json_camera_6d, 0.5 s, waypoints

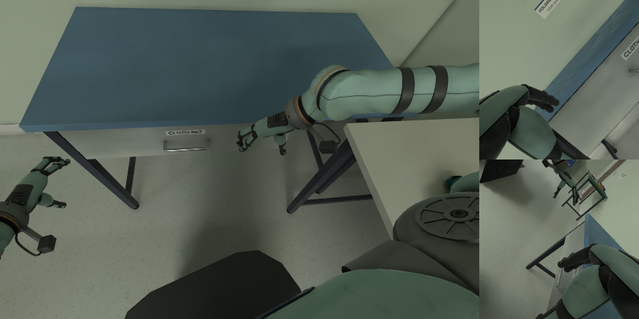R 52 -24 509, -8 50 86, -99 -12 -2, 81, tips 13 -10 103, 18 85 105, 4 89 105. L -406 55 502, -8 3 100, -1 100 -3, 81, tips 13 10 103, 18 -89 104, 3 -90 105. Base. Head -24 50. Camera 1295, 8 -50 -86
{"right": {"position": [0.052, -0.024, 0.509], "rotation": [-0.095, 0.857, -0.506, -0.992, -0.123, -0.020], "gripper": 0.081, "thumb": [0.013, -0.010, 0.103], "index": [0.018, 0.085, 0.105], "middle": [0.004, 0.089, 0.105]}, "left": {"position": [-0.406, 0.055, 0.502], "rotation": [0.997, 0.017, 0.081, -0.015, 0.999, -0.035], "gripper": 0.081, "thumb": [0.013, 0.010, 0.103], "index": [0.018, -0.089, 0.104], "middle": [0.003, -0.090, 0.105]}, "base": [0.000, 0.000, 0.000], "head": [-0.419, 0.873]}

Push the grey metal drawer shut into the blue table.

{"done": true}
